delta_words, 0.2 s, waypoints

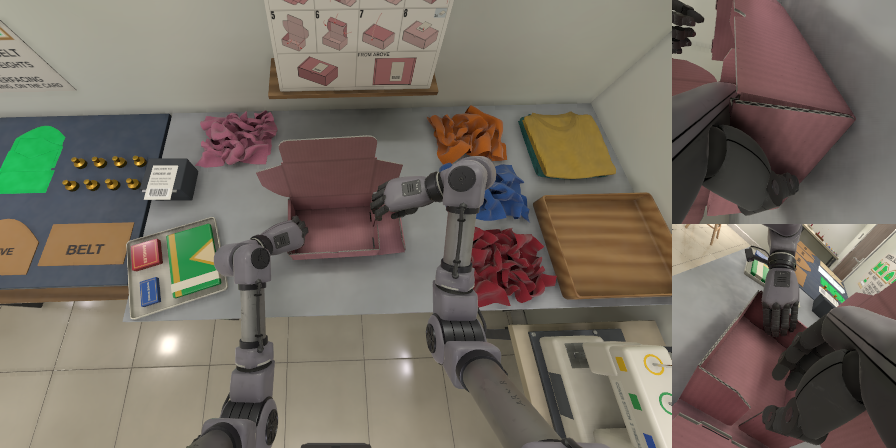R 131 631 269, -18 98 3, -98 -18 -3, 24, tips 15 28 124, 22 68 125, 5 66 125, -13 68 121, -32 68 109. L -126 749 262, -3 81 58, -98 8 -16, 4, tips 12 -36 123, 21 -54 124, 5 -57 123, -12 -59 121, -31 -60 110. Base. Head 0 69. Camera 1570, 0 93 36, 100 0 0

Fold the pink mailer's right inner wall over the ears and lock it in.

R right 34 up 19 tipnear 2 ccw 1 tipleft 3 close 6t500504500i500496500m500496500r500496500l501496500 L right 1 down 1 tipaway 0 close 4t506473488i499511495m500504498r500503499l501503500 E499500
